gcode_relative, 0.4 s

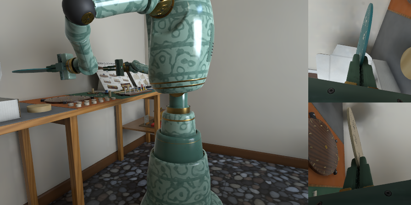R 511 -155 999, 81 58 -5, 5 2 100, 3. L 550 273 997, 100 -5 -8, -8 1 -100, 3. Base. Camera -147 1008 983, 26 -95 -17, -96 -27 -2

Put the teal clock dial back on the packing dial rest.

T1 G91 G1 X0.0 Y0.0 Z0.0 A0.0 B0.0 C0.0 S0.0
T2 G91 G1 X-1.2 Y10.2 Z-43.9 A0.3 B2.1 C-1.4 S0.0
